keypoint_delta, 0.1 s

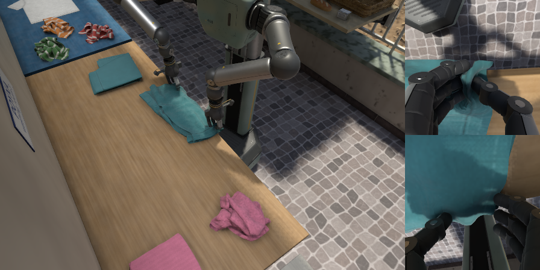R -158 1030 1223, 11 99 7, -43 -1 90, 54, tips 0 -36 145, 23 35 147, 0 36 146, -23 35 147. L 59 1028 909, 5 100 3, 43 1 -90, 5, tips 0 6 142, 23 -12 147, 0 -17 146, -23 -14 148. Base. Camera 1898, -1 77 64, 100 1 0

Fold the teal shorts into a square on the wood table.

R500500500502500496498500504t500499500i500500500m500500500r500500500 L500500500498500505502500495t500489495i500500500m500518493r500503499 B500500500
